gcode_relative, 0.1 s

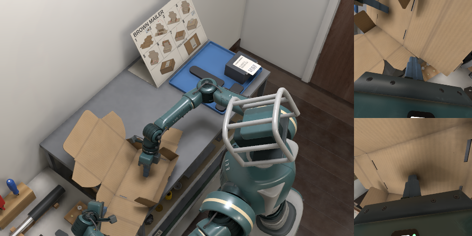R 446 79 15, -4 37 -93, 12 -92 -38, 0. L 503 307 39, 12 -66 -74, -22 71 -67, 0. Base. Camera -81 859 1666, 27 -53 -80, -88 -47 2

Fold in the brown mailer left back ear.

T2 G91 G1 X15.4 Y2.8 Z-4.0 A-2.4 B0.7 C2.4 S0.1
